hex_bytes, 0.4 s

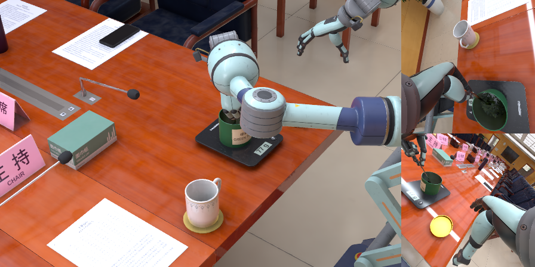R 309 1076 1661, 1 100 0, -92 1 40, 96, tips 15 -21 117, 21 115 119, 4 116 120, -13 115 117. L 43 1130 1471, 19 90 39, -1 -40 92, 0, tips 15 -41 124, 16 -53 125, 7 -44 63, -10 -43 56. Camera 2041, -3 63 78, 100 5 0

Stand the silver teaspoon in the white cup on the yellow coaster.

80080080080080080000080080080080080080080080080080080080087081176C88D6A5964FF4800800800800800800800800800800800800
